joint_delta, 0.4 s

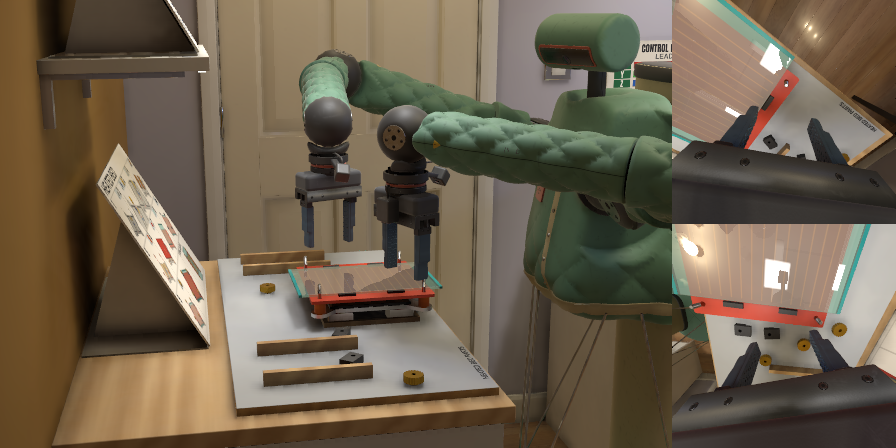R joints 111 2 -98 89 -69 83 -27, 672 273 109, 1 0 -100, 93 37 0, 69. L joints -31 101 44 121 104 -95 62, 579 492 112, 0 -1 -100, -40 92 0, 70. Torso joints 485. Base. Camera 872 1803 501, -13 -96 -23, -99 14 -1

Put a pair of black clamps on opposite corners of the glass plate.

R502527478558498472644500 L472513473394468528551500 B500500500
